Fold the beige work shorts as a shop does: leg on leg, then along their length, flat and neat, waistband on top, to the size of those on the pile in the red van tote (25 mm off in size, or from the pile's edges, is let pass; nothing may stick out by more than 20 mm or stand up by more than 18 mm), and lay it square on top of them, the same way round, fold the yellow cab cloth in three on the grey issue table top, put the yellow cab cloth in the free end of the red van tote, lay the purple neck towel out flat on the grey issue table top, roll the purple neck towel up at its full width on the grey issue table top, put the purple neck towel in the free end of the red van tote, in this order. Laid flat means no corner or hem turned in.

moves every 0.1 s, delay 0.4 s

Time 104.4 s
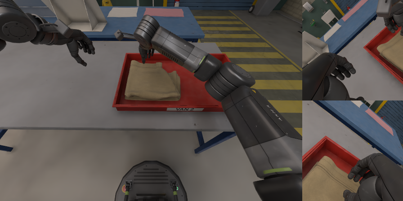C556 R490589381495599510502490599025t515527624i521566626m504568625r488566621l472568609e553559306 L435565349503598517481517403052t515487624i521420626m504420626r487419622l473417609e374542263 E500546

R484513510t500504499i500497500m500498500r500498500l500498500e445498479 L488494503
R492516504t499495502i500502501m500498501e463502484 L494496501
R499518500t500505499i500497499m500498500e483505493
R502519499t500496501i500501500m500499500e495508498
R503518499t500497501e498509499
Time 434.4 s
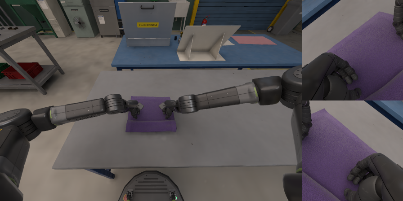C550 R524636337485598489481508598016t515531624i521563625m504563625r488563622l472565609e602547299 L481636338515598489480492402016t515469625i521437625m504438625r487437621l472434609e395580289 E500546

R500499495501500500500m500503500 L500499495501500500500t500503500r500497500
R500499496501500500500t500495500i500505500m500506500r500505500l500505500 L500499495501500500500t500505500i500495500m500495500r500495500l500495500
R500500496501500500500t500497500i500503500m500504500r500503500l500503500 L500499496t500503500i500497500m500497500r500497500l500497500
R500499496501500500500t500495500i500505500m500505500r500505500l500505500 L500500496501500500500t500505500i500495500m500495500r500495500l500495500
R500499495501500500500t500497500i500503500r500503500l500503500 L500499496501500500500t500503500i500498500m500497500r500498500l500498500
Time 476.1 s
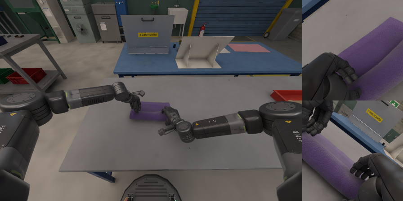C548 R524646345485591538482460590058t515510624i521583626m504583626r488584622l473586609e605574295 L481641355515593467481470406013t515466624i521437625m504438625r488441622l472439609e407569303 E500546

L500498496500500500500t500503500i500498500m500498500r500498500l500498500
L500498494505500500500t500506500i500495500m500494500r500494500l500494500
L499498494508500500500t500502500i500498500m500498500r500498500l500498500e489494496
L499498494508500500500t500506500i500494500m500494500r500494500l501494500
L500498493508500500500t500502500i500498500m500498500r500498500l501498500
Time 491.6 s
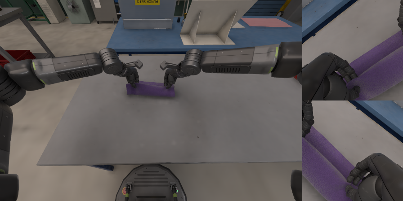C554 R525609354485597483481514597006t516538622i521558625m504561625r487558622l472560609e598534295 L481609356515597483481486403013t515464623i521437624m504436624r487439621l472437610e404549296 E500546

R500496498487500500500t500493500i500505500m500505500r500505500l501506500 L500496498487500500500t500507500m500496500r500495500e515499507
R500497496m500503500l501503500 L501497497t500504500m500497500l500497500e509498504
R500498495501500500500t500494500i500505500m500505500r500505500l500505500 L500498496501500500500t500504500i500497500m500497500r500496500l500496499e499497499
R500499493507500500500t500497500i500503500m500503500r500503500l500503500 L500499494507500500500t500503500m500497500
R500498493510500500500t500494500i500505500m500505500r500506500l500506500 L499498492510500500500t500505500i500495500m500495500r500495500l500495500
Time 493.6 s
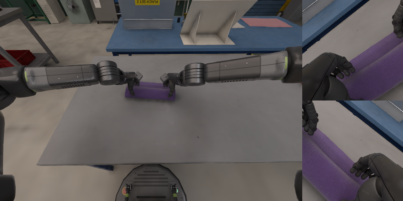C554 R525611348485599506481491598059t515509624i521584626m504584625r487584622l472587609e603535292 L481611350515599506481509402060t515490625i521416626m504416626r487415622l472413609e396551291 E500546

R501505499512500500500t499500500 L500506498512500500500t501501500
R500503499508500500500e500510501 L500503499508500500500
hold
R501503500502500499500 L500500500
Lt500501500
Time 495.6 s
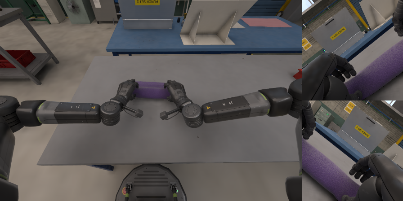C554 R524613344485579559481439577042t515520624i521576626m504577626r487574622l472576609e608557290 L481613347515579559481561423037t515476623i521426625m504423625r487426622l472424609e393570286 E500546

R500500502494500500500t500502501i500496500m500495500r500498500l501497500 L500500502493500500500t500497500i500504500m500504500r500503500l500503500e501489504
R500499502492500500500t500499501i500499500m500499500r500498500 L500499503491500500500t500501500i501500500m500501500r500503500l500503500
R500498502490500500500t500503500i500497500m500499500r500496500l500496500 L500497503490500500500t500496500i500502500r500505500l500505500
R501495502487500500500t500508498i500494499m500497499r500495500l500496500 L500494502488500500500t501491498i500504499m500502499
R501492502486500500500t501511497i500493498m500496499l500496500 L499491502487500500500t501488498i500506499
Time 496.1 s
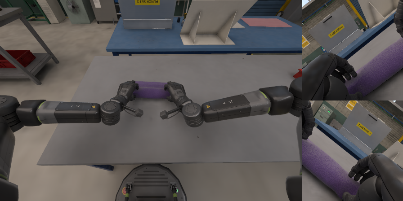C554 R524614345485582555481443580031t515524624i521570625m504571625r487569622l473571609e608554291 L481614347515583554481556419032t515476624i521430625m504429625r488430622l472428609e393568286 E500546

R501490502487500500500t500508498i500495499r500497500l500497500 L499490501488501500500i500506499m500503500r500502500l500502500
R500491500490500500500t500502500i500498500e497480500 L499491500491500500500r500502500
Rt499498501i500500501r500498500 L500493499495500500500t500497499m500503500r500503500l500502500
Rt500497501l500498500 Lt499500500i500502500r500503500l500502500
Rt500498501m500499501r500498500 Lt499502500i500501500m500501500l500502500
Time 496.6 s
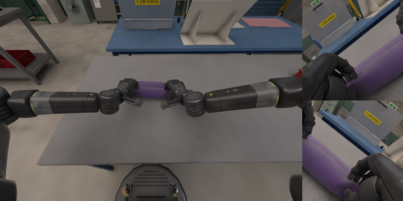C554 R525612345485592537481461590018t516533622i521564624m504567625r487564622l473566609e608547290 L480612347515592537481539410020t516468623i521434625m504431624r488435622l472433609e393561288 E500546

R500498500t500498501l500498500 Lt499502501r500502500
Rr500498500 Lt499502501i500500501
Rm500499500l500498500
Ri500499500r500498500 Lr500501500l500501500
Rm500499500 Lm500501500r500502500l500502500
L500499499499500500500i500501499
R500498499497500500500t500499500i500501500m500501500r500502500l500502500 L500499500497500500500t500501500i500499499m500500501r500499500l500499500
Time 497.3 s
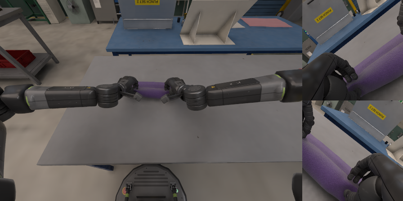C554 R525611345485593533481465592021t515529624i521564625m504565625r487560622l472562609e608543290 L480610347515593533481535408021t515470624i521436626m504433625r488439622l472436609e393558288 E500546

R500498499493500500500t500498500i500503500m500502500r500506500l500506500 L500497500494500500500t500502500i500498500r500495500l500495500
R500496499489500500500t500494500i500507500m500506500r500511499l500509500 L500496500490500500500t500506500i500494500m500496500r500491500l500491500
R500497499486500500500t500498500i500503500m500502500r500507499 L501496499486500500500t500503500i500497500m500498500e505481505
R500496499485500500500t500495500i500505500m500505500r500507500l500508500 L501497499484500500500t500505500i500495500m500495500r500493500l501493500
R499497498485500500500t500498500i500502500m500502500r500503500l500504500 L501497499485500500500t500502500i500498500m500498500r500497500l500497500
R499498497489500500500t500495500i500505500m500505500r500505500l500505500 L500498498489500500500t500505500i500495500m500495500r500495500l500495500
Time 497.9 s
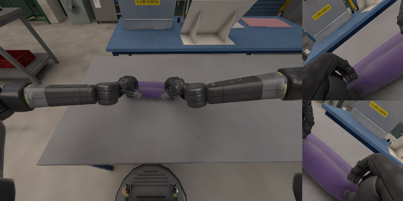C554 R525610345485596525481472594026t515526624i521567625m504567625r487565622l472567609e607541290 L480610347515596525481528406025t515473624i521433625m504433625r488435622l472433609e393556289 E500546

R500499497494500500500t500498500i500502500m500502500r500502500l500502500 L500499497494500500500t500502500i500498500m500498500r500498500l500498500
R501501496501500499500t500494500i500505500m500505500r500505500l500505500e500498500 L500501495501500501500t500506500i500494500m500495500r500495500l500495500
R500503494506500500500t500497500i500502500m500502500r500502500l500502500e502505500 L500502494506500501500t500503500i500498500m500498500r500498500l500498500
R500504494509500500500t500494500i500506500m500506500r500506500l500506500 L500504494509500500500t500506500i500494500m500494500r500494499l500494500
R500504494510500500500t500498500i500502500m500502500r500502500l500502500 L500505495510500499500t500502500i500498500m500498500r500498499l500498500
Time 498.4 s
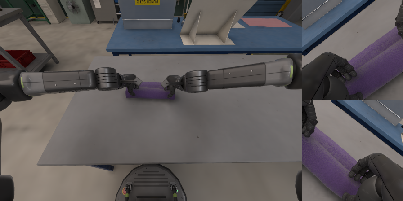C554 R524610343485599505481492598037t515521624i521573625m504573625r487574621l472575609e605534290 L481610346515599505481508402037t515479624i521427625m504427625r488427622l472425609e395550291 E500546

R500505496510500500500t500495500i500505500m500505500r500505500l500505500 L500506495510500500500t500506500i500495500m500495500r500495500l500495500
R499507496511500500500i500504500 L500507496511500500500t500504500r500496500
R499508498513500500500 L500507498513500500500i500497500
R499508499514500500500t500501500i500499500m500499500r500499500l500499500 L501508499514500500500t500499500i500501500m500501500r500501500l500501500
R499505500512500500500 L501505500512500500500e500513499
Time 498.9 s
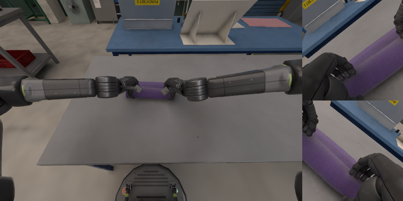C554 R525612342485597518481479596048t515515624i521578625m504579625r487579621l472581610e607539290 L481612344515597518481521404049t515485624i521422625m504421625r487421621l472419610e394555289 E500546

R500503501508500501500t500504500i500497500m500497500r500497500 L501503501508500500500t500496500i500503500m500503500r500503500
R500501502505500500500i500499500m500499500r500494500l500494500 L500501503505500500500i500501500m500501500r500506500l500506500
R501500503503500500500t501507500i500497500m500498500 L500501503503500500500t501493500i500503500m500502500r500506500
R500500503502500500500t500504500i500496500m500495500l500498500 L500500503502500500500t500496500i500505500m500505500r500503500l500502500
R500500503502500500500i500498500m500498500r500497500l500497500e499500501 L500500503502500500500t500498500i500502500m500501500r500503500l500503500
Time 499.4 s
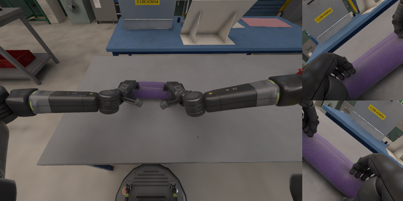C554 R524615342485592536481461590049t515515624i521579625m504579625r487580621l472582610e608548291 L481614345515592536481539410050t515486624i521421625m504421625r487420621l472418610e393561288 E500546

R500500503503500500500t500506499i500496500m500497500r500496500l500496500e497500502 L500500503503500500500t500494499i500504499m500503499r500504500l500504500
R500500503t501511498i500494499m500497499r500496500l501495500 L500500503t501489498i500506499m500503499r500504500l501505500
R500499504497500500500i500494499m500496499r500497500 L500499503496500500500r500503500
R500497504490500500500t500508499i500495500m500496500r500496500l500497500 L500497504490500500500t500492499i500505500m500503500r500503500l500502500
R501494505486500500500i500496500m500497500l500497499 L500494505486500500500m500503500r500503500l500502500
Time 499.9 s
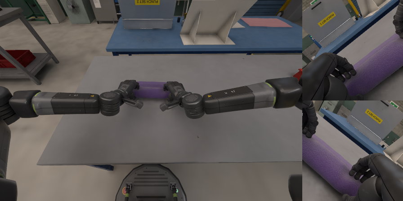C554 R524615344485590541481457588039t515521624i521575625m504575625r487573622l472575610e607549291 L481615347515590541481543412040t515480624i521425625m504424625r488427621l472425610e393563288 E500546

R501493505485500500500t500505499i500496500m500497500r500497500l500497499 L499493505485500500500t500495499i500504500m500504500r500503500l500503500
R501492504487500500500t500505499i500495499m500496499r500496500l500497500 L499492504487500500500t500496499i500505499r500503500l500503500
R500493503490500500500t500502500i500497500m500497500l500497500 L499493503490500500500t500496499m500503500r500503500l500503500
R500496501494500500500t499500500r500497500 Lt499499500i499503500r500503500l500503499
Rt499499500i500499500l500498500 L500497500498500500500t499501501i499501501
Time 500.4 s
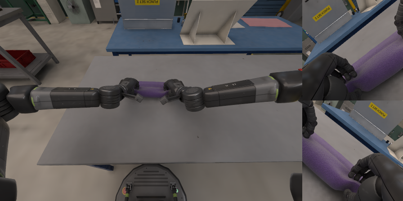C554 R524614346485595528481470593025t516530623i521569625m504571625r487568622l473569609e606543291 L481614349515595527481530407025t516469623i521431625m504429624r488432621l473429610e394558290 E500546

Rt499499500r500498500l500498500 Lt499502501r500502500l500502500
Lt499502501r500502500
Rt500499500i499500500 Lm500501501r500502500l500502500
R500499499 Lr500502500
Ri500501500 Lr500502500
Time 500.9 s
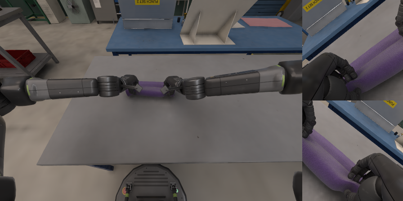C554 R524612347485597518481479596024t516528623i521567625m504568625r487565622l472566609e605539291 L481612349515597518480521404023t516470623i521433625m504432624r488435621l472434609e395554290 E500546

Lm500501500r500502500l500501500
Rt500500501l500501500 Lt500500501r500501500e501496501
R500499499499500500500r500502500l500503500e497495501 L500500499499500500500t500501500i500499500m500499500r500498500l500498500
R500499500498500500500t499499500m500501500 L500499500497500500500i501501500m500501500r500496500l500495500
R500498501496500500500t500505499i500499500m500499500r500499500l500499500 L500499500496500500500r500496500l500496500
R500498501496500500500t500510498i500496500m500497500 L500498501496500500500t500499500r500501500l500501500
R500498500495500500500t501512497i500495499m500496499 L501499500496500500500t500495499i500502499r500504500l500504500
R500499499494500500500i500495499r500498500l500499500 L500499500494500500500t500490498i499504499m500502499
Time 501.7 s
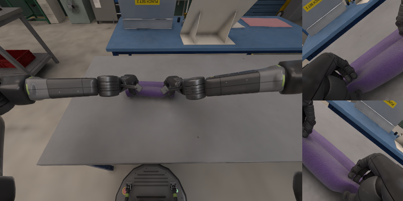C554 R524612347485597518481480596027t515526625i521568625m504568625r487565622l472567609e605537291 L481612349515597518481520404025t515473624i521433625m504433625r488436622l472435609e395552291 E500546

R500498500491500500500t500507498m500497499r500498500l500498500 L500498500491500500500t501488497i499505499m500502499l500502500
R501496501488500500500 L499496500488500500500
R501494501487500500500 L499494500487500500500i500504499m500502500r500502500l500501500
R501492500487500500500i499497500m500498500r500499500e493491502 L499492500486500500500t500494499i500504499
R501491499487500499500t500505499e496497502 L500491499486500500500l500501500
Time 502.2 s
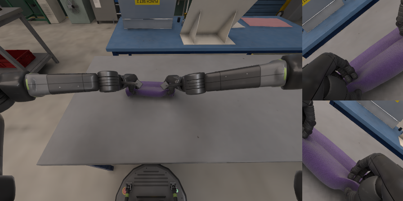C554 R524612347485598509481488597016t516534622i521565624m504566624r487563622l472565609e603534291 L481612349515598509481512403018t515468623i521435625m504435625r488437622l472436609e397550292 E500546

R501490498487500500500i500496499m500498500r500498500l500499500e497498502 L500490499488500500500i500505499m500502500r500501500l500501500
R500491498489500500500t500506499i500496499m500497500 L499491499490500500500t500494498m500503499r500502500l500502500
R500493498493500500500l500499500 L499493499493500500500t500496499
Ri500495499m500497499r500498500l500499500 L499496499t500498500i500503500m500501500r500502500
R500498499499500500500t499505499l500498500 Lt499500500i500502500
